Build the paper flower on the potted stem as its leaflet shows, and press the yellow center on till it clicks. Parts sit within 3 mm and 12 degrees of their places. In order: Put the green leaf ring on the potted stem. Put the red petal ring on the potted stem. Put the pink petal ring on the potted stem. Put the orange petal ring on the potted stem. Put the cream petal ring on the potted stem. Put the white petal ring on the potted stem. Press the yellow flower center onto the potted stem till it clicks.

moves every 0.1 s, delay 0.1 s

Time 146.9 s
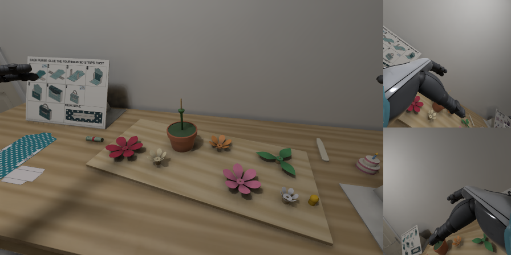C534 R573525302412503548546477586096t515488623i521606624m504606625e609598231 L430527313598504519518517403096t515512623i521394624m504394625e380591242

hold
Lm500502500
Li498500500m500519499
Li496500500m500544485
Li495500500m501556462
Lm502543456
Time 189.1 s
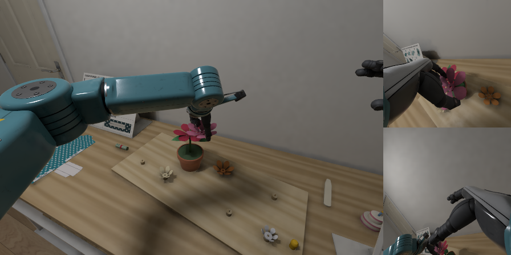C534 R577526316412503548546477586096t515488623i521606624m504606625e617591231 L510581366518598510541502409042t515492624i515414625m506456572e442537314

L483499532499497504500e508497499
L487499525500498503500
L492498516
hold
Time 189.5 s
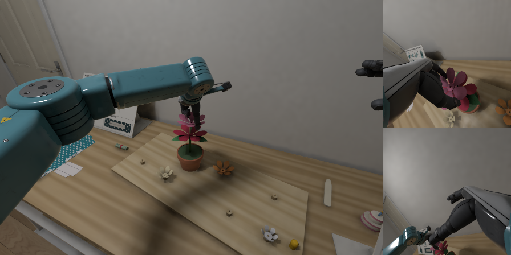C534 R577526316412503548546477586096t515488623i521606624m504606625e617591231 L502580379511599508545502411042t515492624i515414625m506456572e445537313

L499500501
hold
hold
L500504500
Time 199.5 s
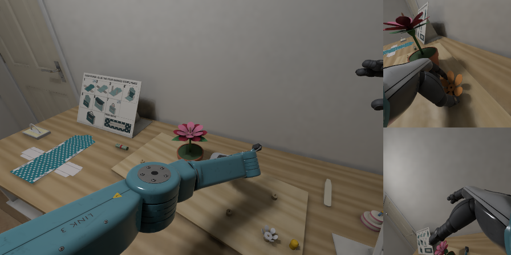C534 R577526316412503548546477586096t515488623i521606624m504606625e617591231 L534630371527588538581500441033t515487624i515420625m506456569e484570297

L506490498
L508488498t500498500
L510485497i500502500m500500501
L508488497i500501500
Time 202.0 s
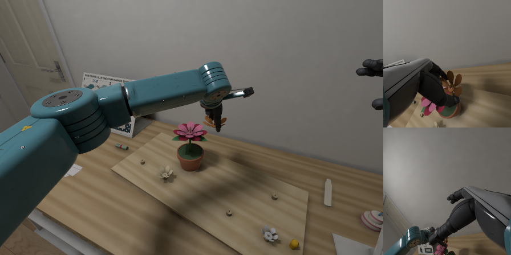C534 R576526316412503548546477586096t515488623i521606624m504606625e617591231 L518580376518598508514506401034t515487624i515420625m506456573e445541314

L462499512497513504500
L470499509498511503500
L478500507499507503500
L488500504500504502500
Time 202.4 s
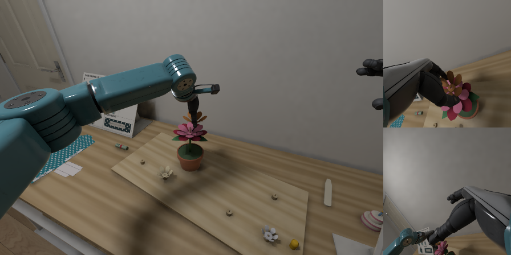C534 R576526316412503548546477586096t515488623i521606624m504606625e617591231 L503579380513599502496503400034t515487624i515420625m506456573e435542314

hold
L500500500500500500500
hold
hold
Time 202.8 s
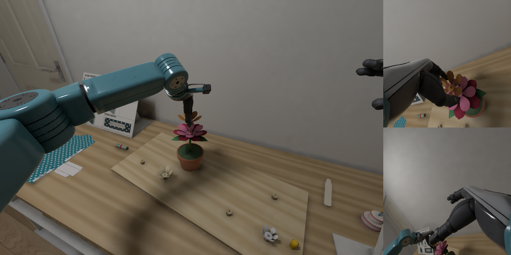C534 R576526316412503548546477586096t515488623i521606624m504606625e617591231 L501579381512599502494503400034t515487624i515420625m506456573e434542314

L501503500
L501506500
L501509500500500499500e499501500
L500508500
L500507500
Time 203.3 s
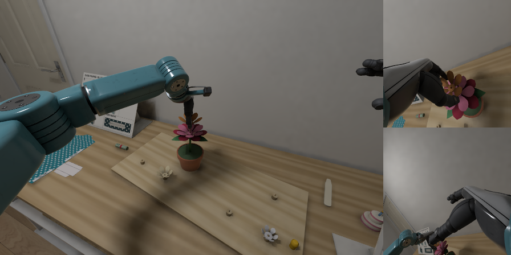C534 R576526316412503548546477586096t515488623i521606624m504606625e617591231 L501582381513599502494503400034t515487624i515420625m506456573e434543314

L500506500
L500504500
L500503500
L500503500
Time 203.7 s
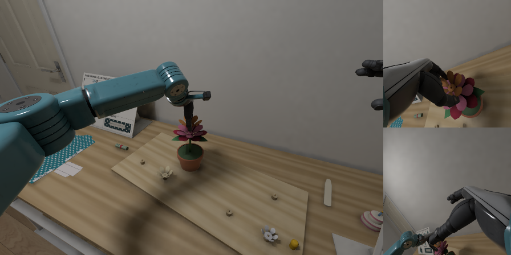C534 R576526316412503548546477586096t515488623i521606624m504606625e617591231 L501584381513599502494503400034t515487624i515420625m506456573e433544314

L500503500
L500503500
L500503500
L500506500
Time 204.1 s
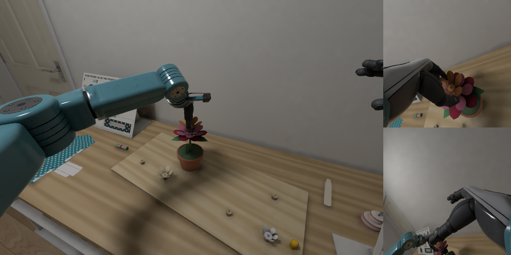C534 R576526316412503548546477586096t515488623i521606624m504606625e617591231 L501586381513599502494503400034t515487624i515420625m506456573e433545314

L500508500
L500509500
L500509500
hold
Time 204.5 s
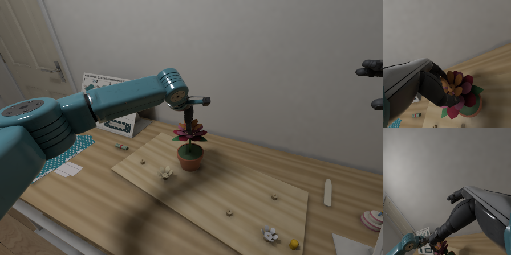C534 R576526316412503548546477586096t515488623i521606624m504606625e617591231 L501589381513599502494503400034t515487624i515420625m506456573e433547314

L500502500
hold
hold
L500500500t500499500i501500500
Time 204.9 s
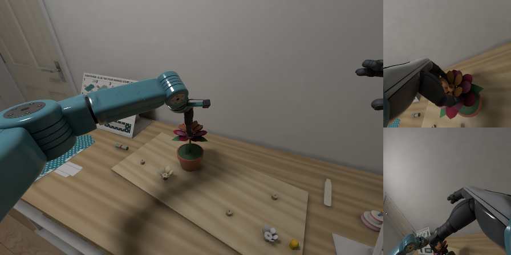C534 R577526316412503548546477586096t515488623i521606624m504606625e617591231 L501590381513599502494503400034t515487624i515420625m506456573e433547314

L500499500t500503500i500497500m500500501
L500498500t500507500i500493500
Lt500508500i500492500m500500501
L500498500i500493500m500500501
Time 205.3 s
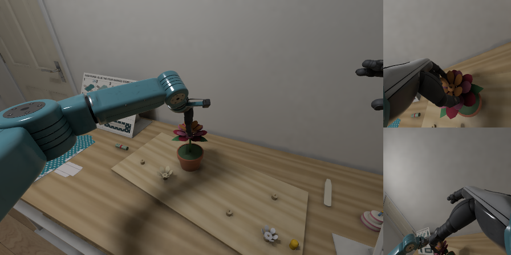C534 R576526316412503548546477586096t515488623i521606624m504606625e617591231 L501589381513599502494503400037t515489624i515417625m506456573e433547314

Lt500505500
L500498500i500497500
L500495500i500499500
L499489500
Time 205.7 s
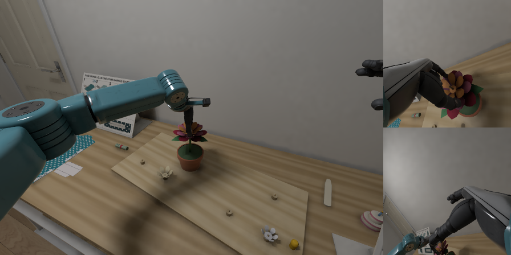C534 R576526316412503548546477586096t515488623i521606624m504606625e617591231 L501588381513599502494503400047t515495624i515411626m506456574e433546314

L496483500t500499500i500501500
L492478500
L488475501
L488478501
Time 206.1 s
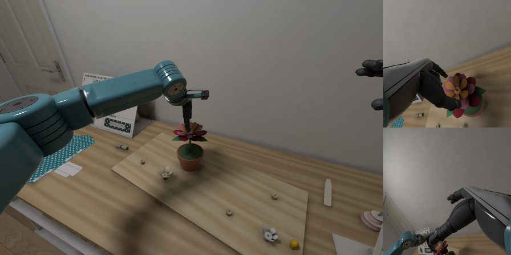C534 R576526316412503548546477586096t515488623i521606624m504606625e617591231 L499581381513599502494503400047t515496624i515411626m506456574e431542313

L492483500
L496491500
hold
hold
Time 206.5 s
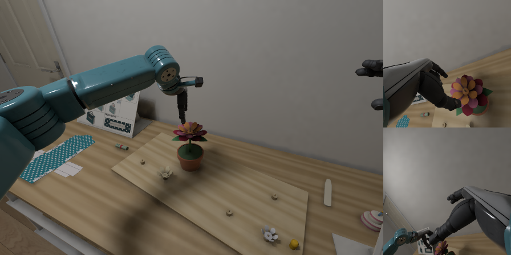C534 R577526316412503548546477586096t515488623i521606624m504606625e617591231 L496575381513599502494503400047t515495624i515411626m506456574e430540313

hold
L494501495499500499500t500495500i500504500e489498497
L486502490499499497500
L476503482500497494500t500499500i501500500
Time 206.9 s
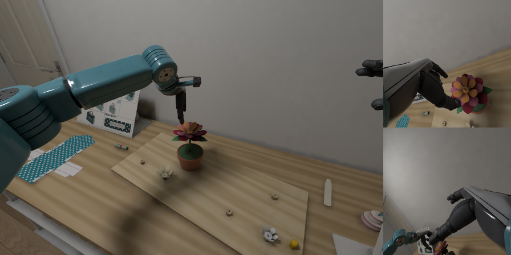C534 R576526316412503548546477586096t515488623i521606624m504606625e617591231 L494575380514599501494502400044t515493624i515413626m506456574e428540313

L468505475500495491500t500497500i500503500m500500498
L460507469499495490500t500499500i500502500m500501500
L457509466499495489500t500497500i500503500m500500499
L461514469499495489500t500499500i500501500m500500501
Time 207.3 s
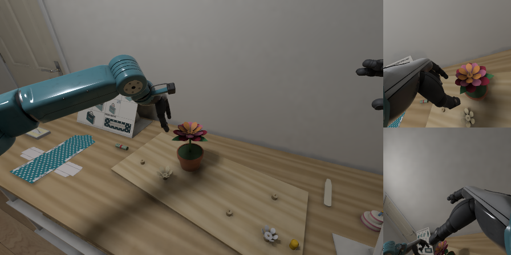C534 R577526316412503548546477586096t515488623i521606624m504606625e617591231 L478577367528596503502503400039t515491624i515416626m506457574e403545303

L469521476499495491500t500501500e459510470
L481532485499496493500t500501500i500499500
L492541493499497494500
L499549499499498495500
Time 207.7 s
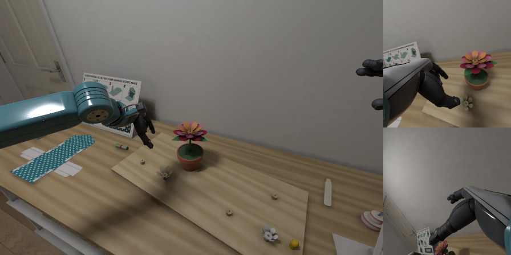C534 R577526316412503548546477586096t515488623i521606624m504606625e617591231 L470587361538592505508502400039t515491624i515416626m506457574e392549295

L503551503499498496500
L505550504500499497500
L505547503500499497500
L504540502e506514502
